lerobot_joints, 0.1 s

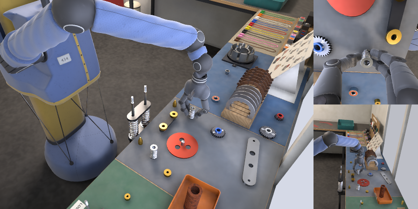R joints 126 3 -128 84 -58 40 -9, 834 79 37, 0 0 -100, -100 2 0, 22, tips 0 -23 176, 15 22 178, -15 20 178. Torso joints 458. Base. Camera 1088 -664 782, -38 63 -68, 84 54 3
{"j1.pos": 126.3, "j2.pos": 2.8, "j3.pos": -128.4, "j4.pos": 83.9, "j5.pos": -57.8, "j6.pos": 39.6, "j7.pos": -8.9, "grip.pos": 14, "thumb_x.pos": 0.0, "thumb_y.pos": -23.3, "thumb_z.pos": 176.2, "index_x.pos": 15.2, "index_y.pos": 21.5, "index_z.pos": 178.2, "middle_x.pos": -15.2, "middle_y.pos": 20.1, "middle_z.pos": 178.5, "t1.pos": 458.2, "forward.pos": 0.0, "left.pos": 0.0, "turn_left.pos": 0.0}

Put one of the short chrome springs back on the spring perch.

{"j1.pos": 126.3, "j2.pos": 2.8, "j3.pos": -128.4, "j4.pos": 83.9, "j5.pos": -57.8, "j6.pos": 39.6, "j7.pos": -8.9, "grip.pos": 9, "thumb_x.pos": 0.0, "thumb_y.pos": -20.7, "thumb_z.pos": 177.2, "index_x.pos": 15.2, "index_y.pos": 17.9, "index_z.pos": 178.1, "middle_x.pos": -15.2, "middle_y.pos": 15.7, "middle_z.pos": 178.4, "t1.pos": 458.3, "forward.pos": 0.1, "left.pos": 0.0, "turn_left.pos": 0.0}
